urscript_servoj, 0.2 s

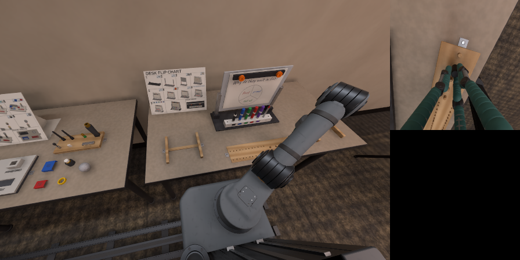R joints 60 1 45 89 -13 53 135, 346 -501 32, 1 0 -100, -50 -86 -1, 18. Torso joints 688. Base. Camera 13 156 734, 60 -11 -79, -17 -98 0
servoj([1.0388, 0.0235, 0.7800, 1.5615, -0.2354, 0.9297, 2.3525])
rq_move(218)
set_torso([0.688])
set_base([0.000, 0.000, 0.0000])

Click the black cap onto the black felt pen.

servoj([1.0387, 0.0237, 0.7636, 1.5580, -0.2425, 0.9529, 2.3459])
rq_move(255)
